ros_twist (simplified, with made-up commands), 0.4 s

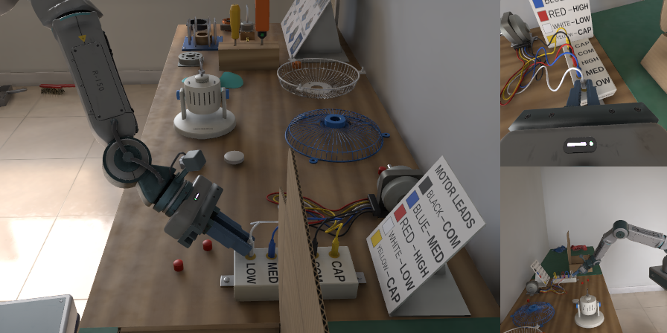R 706 -330 60, 76 -31 -57, -38 -92 0, 10. Camera 629 -919 589, 13 83 -54, 99 -15 -1

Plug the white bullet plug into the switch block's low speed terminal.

twist: {linear: {x: -0.001, y: 0.000, z: -0.031}, angular: {x: 0.00, y: 0.00, z: 0.00}}
gripper: {position: 0.000}
